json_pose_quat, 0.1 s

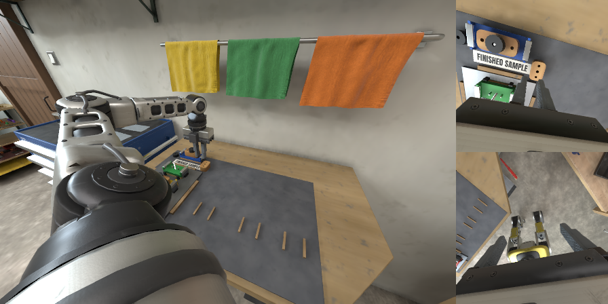R 280 -101 282, 0 0 -100, 0 -100 0, 110. L 295 582 79, -1 0 -100, 58 -82 0, 21. Base. Head 56 32. Camera 90 74 432, 47 70 -54, 83 -56 0
{"right": {"position": [0.280, -0.101, 0.282], "rotation": [0.000, 1.000, 0.000, 0.000], "gripper": 0.110}, "left": {"position": [0.295, 0.582, 0.079], "rotation": [0.001, -0.953, -0.303, 0.005], "gripper": 0.021}, "base": [0.000, 0.000, 0.000], "head": [0.977, 0.566]}

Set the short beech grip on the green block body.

{"left": {"position": [0.309, 0.576, 0.065], "rotation": [-0.001, -0.952, -0.306, -0.002]}}
